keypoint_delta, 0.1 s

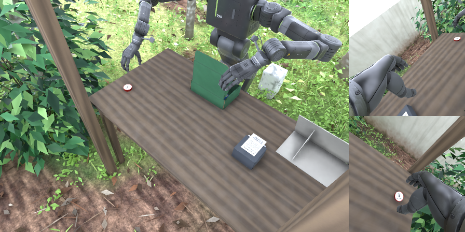R -245 925 1139, 1 100 -8, -69 -5 -72, 78, tips 15 0 124, 21 93 125, 4 93 125, -13 94 122, -28 95 107. L 240 745 800, -25 97 5, 91 21 36, 72, tips 15 -3 124, 21 -90 125, 4 -90 125, -12 -91 122, -27 -93 108. Base. Camera 1898, -1 77 64, 100 1 0

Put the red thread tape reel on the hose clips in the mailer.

R469547490509499505486504517t500500500i500501500m500501500r500501500l500501500 L500500500t500500500i500500500m500500500r500500500l499501500 B500500500
